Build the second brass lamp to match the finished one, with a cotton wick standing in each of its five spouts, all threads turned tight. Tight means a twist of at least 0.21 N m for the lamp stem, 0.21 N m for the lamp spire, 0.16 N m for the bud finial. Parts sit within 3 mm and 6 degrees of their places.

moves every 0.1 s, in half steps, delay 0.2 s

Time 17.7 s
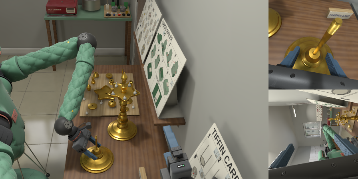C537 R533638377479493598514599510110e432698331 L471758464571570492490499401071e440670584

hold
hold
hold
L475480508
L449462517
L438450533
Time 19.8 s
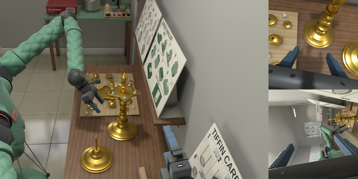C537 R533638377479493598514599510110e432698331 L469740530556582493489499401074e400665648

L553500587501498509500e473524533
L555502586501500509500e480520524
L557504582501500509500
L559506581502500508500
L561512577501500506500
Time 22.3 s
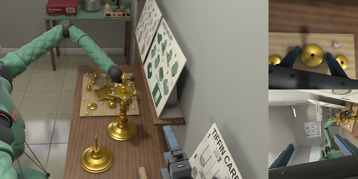C537 R533638377479493598514599510110e432698330 L506767578542591496490500400074e392688665

hold
L498498501500500500460
L498498501500500500460
L498498501500500500460
L498498501500500500460
L497498502500500500490
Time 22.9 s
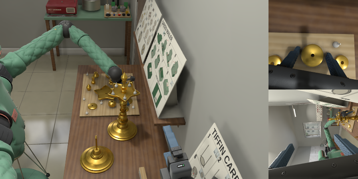C537 R533638377479493598514599510110e432698330 L506768578542591496490500400059e392688665

L497498502500500500490
L498498501500500500490
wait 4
L488472491
L476446480
L459428464
L445424452500498500500e499458487
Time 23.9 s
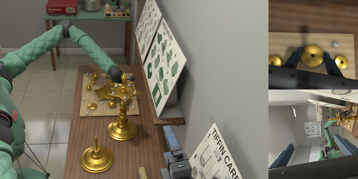C537 R533638377479493598514599510110e432698330 L505766577541591496490500400059e392688665

L438430441500496500500e503452482
L436438438500496500500e506458480
L437444435500496500500e509462480
L437446435500496500500e513462476
L437446431500496500500e517460471
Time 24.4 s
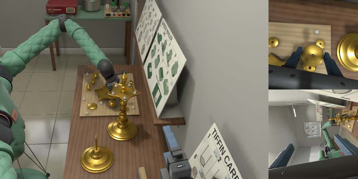C537 R533638377479493598514598510110e432698330 L492748564542591497492500400059e389676662

L436448429500496500500e520458464
L436448426498496501500e523456458
L439448423498494501500
L443452422500494500500
L447454417500494500500
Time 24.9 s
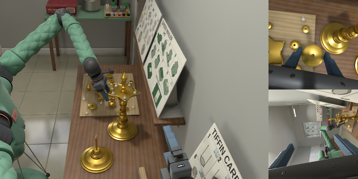C537 R533638377479493598514599510110e432698331 L474734543542591499497500400059e392661653

L454454413500494500500e540452431
L463456412500494500500e540450424
L473458409500494500500e546456418
L479462405498496501500e550462409
L491468400498496501500e553466402
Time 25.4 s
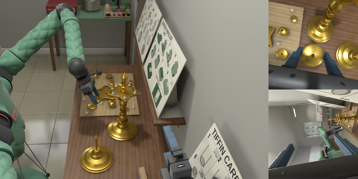C537 R533638377479493598514599510110e432698331 L462722520542591501503500400059e401647635

L500474397500494500500e555472398
L508482399e555482394
L515488397499496498500e554490392
L521494400499496498500e553498395
L525502403499496498500e553504395
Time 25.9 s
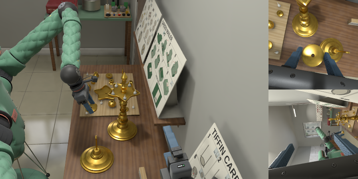C537 R533638377479493598514599510110e432698331 L461717495541591503507500400059e411640614

L529512405e552512393
L528522412499498498500e547520401
L520530436e540526424
L512532462e531526448
L506518487e519518474
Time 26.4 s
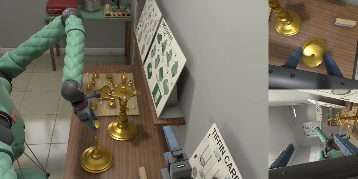C537 R533638377479493598514599510110e432698331 L470720467542591505511500401059e424640584

hold
hold
hold
L496508500501498502500
L497520502
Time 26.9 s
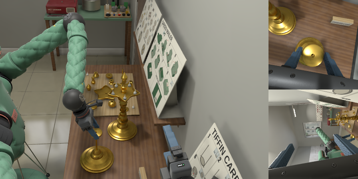C537 R533638377479494598514599510110e432698331 L471724464542591504511500401059e425641582

L497522502
L497514502
L497506502
hold
hold
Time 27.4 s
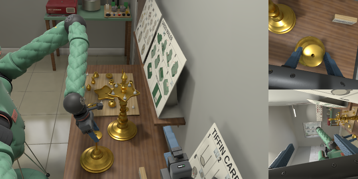C537 R533638377479493598514599510110e432698331 L471729464541591505511500401059e427644581

hold
L498524501
L498552501e523530484
L497574502e527538479
L496576500e529540478
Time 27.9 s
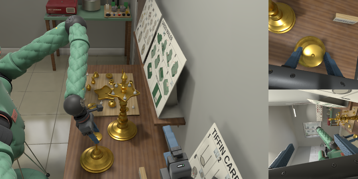C537 R533638377479493598514598510110e432698331 L471733464541591505511500401059e427645581

L496566500e527538479
L497548502e522532482
L497528502e516526488
L496512500e513518490
Le508512490
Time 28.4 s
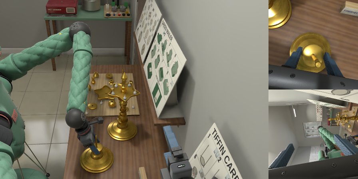C537 R533638377479493598514599510110e432698331 L471751464541591505511500401059e433652578

L498498501
hold
hold
L498496501500500500514
hold
hold
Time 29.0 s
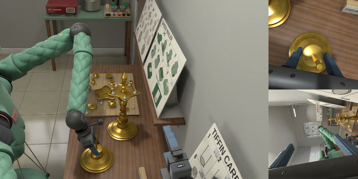C537 R533638377479493598514599510110e432698331 L471752464541591505511500401059e433653577

L497498502
hold
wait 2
L473482505
L447466516499498498500
L440462544499496498500e477472535
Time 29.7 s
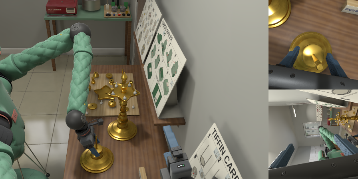C537 R533638377479493598514599510110e432698331 L471752464541591505511500401073e433653577

L447468575500492500500e472476557
L462476598501486502500e470484574
L477484608501482502497e469490580
L489490612500480500500e467494581
L496492613500476500500e466498579
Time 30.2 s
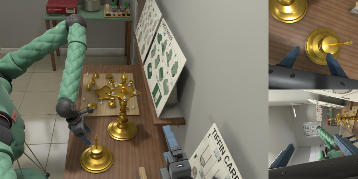C537 R533638377479493598514598510110e432698331 L458745478541591507517500401073e425645591

L502492611500474500497e466502575
L505494612500474500497e465506573
L511498610503474501500e468508566
L518500611503472501500e469512564
L525502606500472500500e470514558
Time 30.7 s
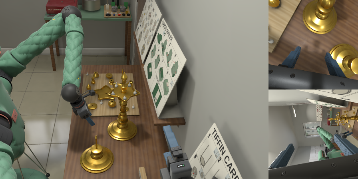C537 R533638377479493598514599510110e432698331 L458743511539591516540499408067e411644618

L530502606500472500500
L532502602502474499500
L538506604502476499500
L542508599502478499500e482522539
L544512599502478499500e486522534
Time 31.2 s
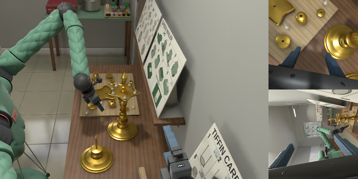C537 R533638377479493598514599510110e432698331 L466744537534591525560500420067e403647632

L545518592502482499500e493528530
L544526583500486500500e500534526
L535534561500490500500
L520538537502494499500
L506524513
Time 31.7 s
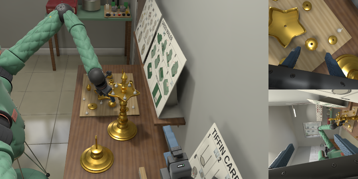C537 R533638377479493598514599510110e432698331 L478750562529591531573500432067e397653644

L501506502
hold
hold
L497522502497498499500
L496546505
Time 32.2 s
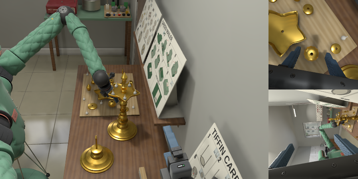C537 R533638377479493598514599510110e432698330 L481755566528590532575500434067e398656645

L496552505e528530492
L498538501
L497520499
L496508500
hold
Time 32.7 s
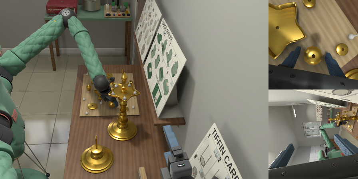C537 R533638377479493598514599510110e432698330 L481766567528591531576500435067e402662645

hold
L498498501500500500460
L498498501500500500460
L498498501500500500460
L498496501500500500460
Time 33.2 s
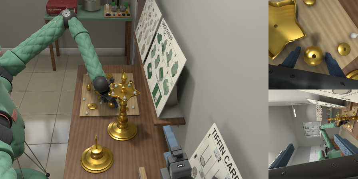C537 R533638377479493598514599510110e432698330 L481766567528591532576500434053e402662645

L498496501500500500490
L498496501500500500490
L498496501500500500490
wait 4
L490470492
L482444478
L473430456501504497500e500464477
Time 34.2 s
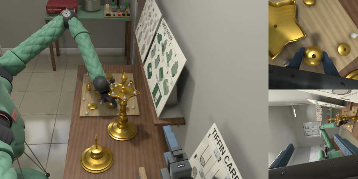C537 R533638377479493598514599510110e432698330 L481766567527591532576500434048e402662645

L464430438500510500500e505460466
L462432427500514500500e509462462
L463436424500514500500e513466459
L463438420500518500500e515468456
L464440419500520500500e517470455
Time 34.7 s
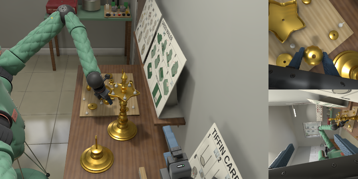C537 R533638377479493598514598510110e432698330 L474751554530591530571500430048e400652640

L469442418500520500500e518472454
L470442413500522500500e521474450
L475446412500524500500e523478449
L479448412498524501500e525480445
L483448407498524501500e529480440
